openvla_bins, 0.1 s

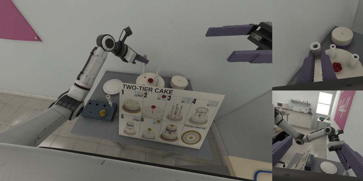R 241 -136 254, -99 -1 10, 7 -80 60, 128. L 57 -185 558, 70 4 71, 51 67 -55, 15. Base. Camera 547, 0 -63 -77

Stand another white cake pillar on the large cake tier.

128 128 128 128 128 128 255 130 131 133 128 128 128 0 128 128 128
